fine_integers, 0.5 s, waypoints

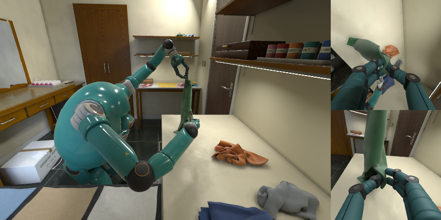R 539 56 955, 15 96 -25, 97 -10 22, 0, tips 0 -11 147, 12 6 148, -12 5 148. L 491 221 1207, 53 -28 -80, 79 -20 58, 0, tips 0 6 146, 12 -7 148, -12 -3 146. Base. Camera 432 -778 1347, -6 93 -36, 100 7 1
53861,5632,95468,-13998,-15023,-13193,0,0,-1114,14687,1151,591,14769,-1152,500,14764,49055,22067,120662,20453,15152,3634,0,0,570,14614,1151,-683,14775,-1151,-346,14645,0,0,0

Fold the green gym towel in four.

53492,2181,98525,-15553,-15293,-11704,0,0,2159,12606,1151,-1906,13384,-1152,-1954,13321,48758,24016,118787,20113,14673,3420,0,0,-983,13789,1152,652,14148,-1151,780,14123,25,-8,-3
